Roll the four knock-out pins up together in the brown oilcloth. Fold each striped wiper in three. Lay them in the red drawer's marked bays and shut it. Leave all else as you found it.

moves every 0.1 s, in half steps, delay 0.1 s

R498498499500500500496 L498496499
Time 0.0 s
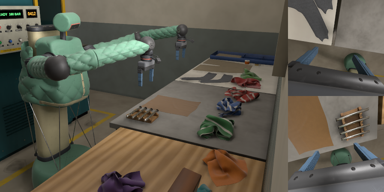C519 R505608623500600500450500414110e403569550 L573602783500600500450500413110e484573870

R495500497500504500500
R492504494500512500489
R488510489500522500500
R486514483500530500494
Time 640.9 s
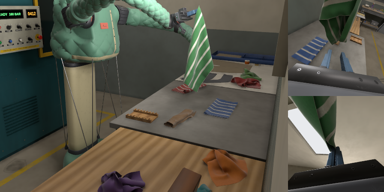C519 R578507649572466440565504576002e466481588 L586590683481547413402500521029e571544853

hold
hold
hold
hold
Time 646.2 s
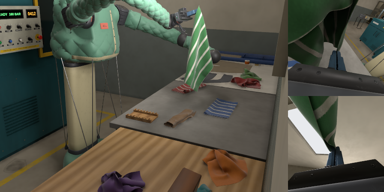C519 R578507649572466440565504576002e466481588 L573600654427539444439499579002e577566806

hold
hold
hold
hold
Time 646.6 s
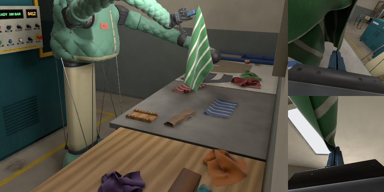C519 R578507649572466440565504576002e466481588 L573600654427539444439499579002e577566806

hold
hold
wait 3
R498498499506504505500 L492494502501496498500
R499500496514508510500 L487492506503492497500
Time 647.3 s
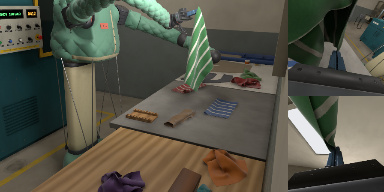C519 R578508649572468439566503575002e466481588 L573600654428539443438499578002e577566807

R498500494521510514500 L482490510506486494500
R498502494524512518500 L480490510508482493500
R498502492527516521500 L479488513508480493500
R498502494527516521500 L479490513508482493500e504474526
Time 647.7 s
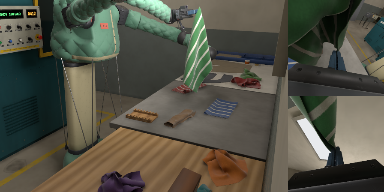C519 R578508647569487428572500569002e468484589 L569598656436545437429498571002e578562814

R498504494529516520500 L479490513508482493500e505472522
R498504492529516520500 L481488512508480493500e506468519
R498504492529516520500 L479490513508480493500
R498504494527516519500 L479486513508480493500
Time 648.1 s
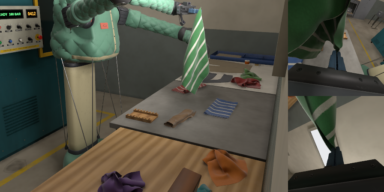C519 R579510646560513421580498560002e470488589 L566597659448552432420498560002e579554821

R496506495527516519500e520518511 L479488513508482493500
R496506495527516519500e517500514 L479488513508482493500
R496506495527516521500e514484517 L479490513510482493500
R496506495529516518500e512476517 L477488513510480493500
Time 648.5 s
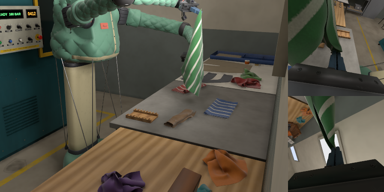C519 R579512645550533420585498552002e472488591 L563595661458557429414499550002e580547825

R496508495529520514500e512478517 L477490513510482493500
R496508493528522508500e515480521 L477490513509482495500
R496508493526524504500e514486519 L478492511510484497500
R496508493528526502500e512484517 L476490511510484499500
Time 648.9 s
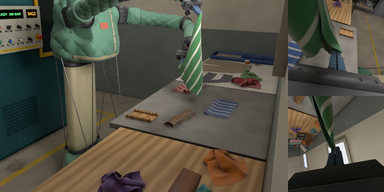C519 R579514644533554423593496537002e474481595 L558593664471564429407499537002e581534827

R496510495527528500500e511486515 L474490510510484499500
R496508495527526500500e511486515 L474490512510484499500e505464488
R496510495527526500500e511488515 L474490512510484497500
R496510495527526500500e509488514 L473490513510484497500
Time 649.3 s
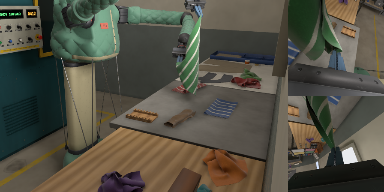C519 R579516643520567429598492519002e474477597 L554592667478568430404498528002e582527827

R498510494527526500500e509488514 L472492511510484499500
R499510496527526500500e508488512 L474490510510484499500
R499514496527526500500e507492510 L473492513510484499500
R499512496527526500500e507494510 L474492512510484497500e502490487
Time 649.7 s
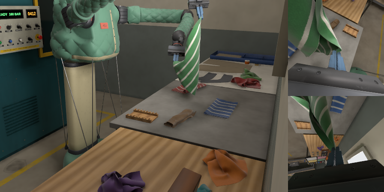C519 R579520642506581442599490497002e473472599 L549591670488574433401497515002e582522826

R499510496529528499500e505492511 L474490512510482497500e504490484
R498510499527526500500e505492511 L476490511510484497500
R498504499517516501500e509498510 L483494507506490498500
R498500499506506500500 L490496503
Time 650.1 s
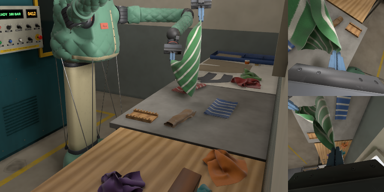C519 R580523642498590456598492479002e472469600 L545589672496577437400499505002e582520825

hold
hold
R498502501510510499500 L487494504504492501500
R498508501521522500500 L478492509508486500500
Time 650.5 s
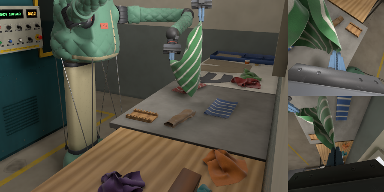C519 R580523642497590457597493478002e472468600 L545589672496578437400498504002e582520825

R499512498527528500500 L474490510510484497500
R499512498527528500500 L474488512510484497500
R501514498521530500500 L475486514512482498500
R504520499515534500500e520530504 L472486517513480500500
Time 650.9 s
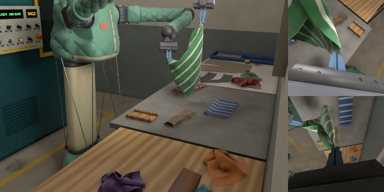C519 R581526642490597477590499456002e473476596 L540587675505582443400500491002e583519821

R507522502508536498500 L474486516515480502500
R509522503506536498500 L472484519516480504500
R509526501504538499500 L472482517518478503500
R509528501504538499500 L472484517517478501500e504474459
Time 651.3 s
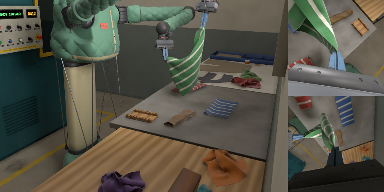C519 R583532642485598485575501434002e475479597 L535585679511588454403500476002e584515815

R507526502504536499500e522526510 L471484515517480501500e505474461
R507524502506538498500e522524510 L472482517515480502500e501476464
R507524504505538496500e521524508 L472482517516480504500
R508528506506538498500 L472482519516478504500
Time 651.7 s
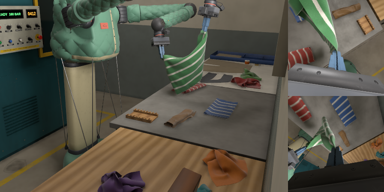C519 R585537643483598491558502418002e477481597 L530582682515592464407501464002e584510809

R510524505504536499500 L472480517516478504500
R510526505504538499500 L472482517517480501500
R511526507504538499500 L472482519517480501500
R511526507506536498500e522530510 L474482518515480502500
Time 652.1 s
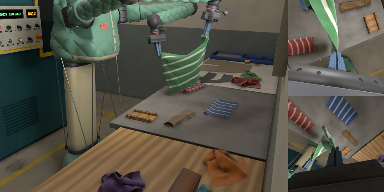C519 R588544644483598499531505405002e479487597 L525578687518596479414505449002e584504800

R512528511507536502500e526528515 L477482520516476504500
R510530514509534508500 L481484519515474502500
R514536519510534514500 L485484519515472502500
R515540521511532515500 L487486519515472502500
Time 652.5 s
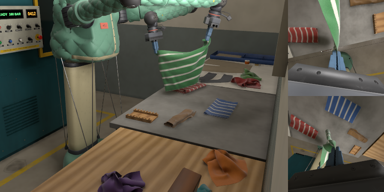C519 R591551647479597510506511401002e483492599 L521575691519598492424510436002e583499794

R516540524511532515500 L487486519513472502500
R516538524513532515500 L487484519513472502500e497488482
R516536524513532515500 L488484521515472502500e497486484
R514538525513532515500 L487484519515470502500
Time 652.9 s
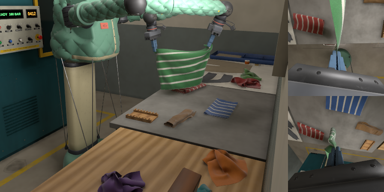C519 R595558651472593522485518403002e487498602 L519573694518598504436515424002e583497791

R516538524511530515500 L487484519513470500500
R515538522512530517500e536550537 L487484519513472500500
R513528521510524512500 L490488516511478501500
R508518512507518508500 L491490511509484501500
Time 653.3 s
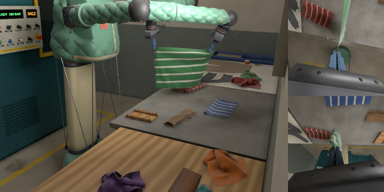C519 R599567656467587536462523410002e492507606 L517570698516597517452522415002e582494788

R502506506
hold
hold
hold
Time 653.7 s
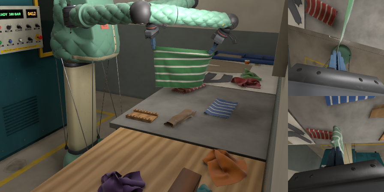C519 R600569657467586539457524413002e493509607 L517570699514597520456524413002e582493787

hold
L498498499
R498496501500502500500
hold
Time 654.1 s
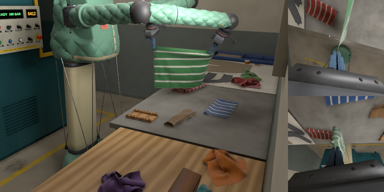C519 R600569657467586540457524413002e493509607 L517570699514597520456524413002e582493787

hold
hold
hold
hold
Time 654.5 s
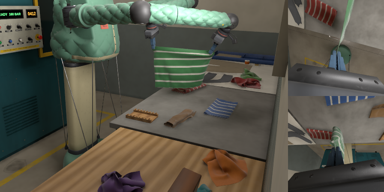C519 R600568657468586540456524413002e493509607 L517570699514597520456524413002e582493787

hold
hold
hold
hold
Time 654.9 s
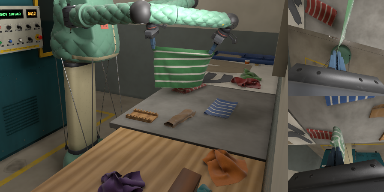C519 R600568657468586540456524413002e493509607 L517570699514597520456524413002e582493787

hold
R500502508 L500500508
R508506519501500502500 L504502520
R514512531501498504500 L510504532
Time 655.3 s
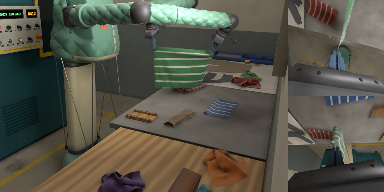C519 R601569659467586540456524413002e495510609 L518570701514597520456524413002e582493789

R516514537502498506500 L512506540501498502500
R518518538502498506500 L513508542
R519516540502500506500e548526567 L515508541
R517516541502500506500 L513506542502500501500e502512554
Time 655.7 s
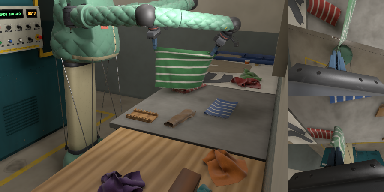C519 R605573667463583541456523413002e501514617 L521572709513597520457524413002e583496800

R516516537501498504500 L512506540e499508551
R516516537501498504500 L512506538
R518518538502500506500 L512508540
R518516538502500506500 L515506541501498502500
